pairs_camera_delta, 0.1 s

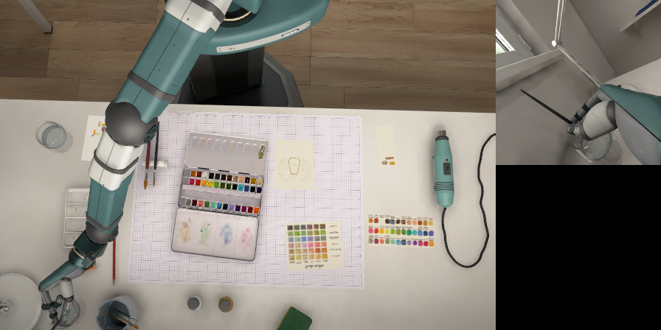R -453 366 1118, 6 100 0, -100 6 0, 0, tips 15 35 125, 16 53 126, 6 44 73. Camera 2021, 0 -19 -98

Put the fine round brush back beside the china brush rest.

position x=-3 y=-12 z=+3 rotation rx=+0.0 ry=+0.1 rz=+0.3 thumb thumb_x=+0 thumb_y=+3 thumb_z=-1 index index_x=-1 index_y=+2 index_z=-1 middle middle_x=+0 middle_y=+0 middle_z=+1
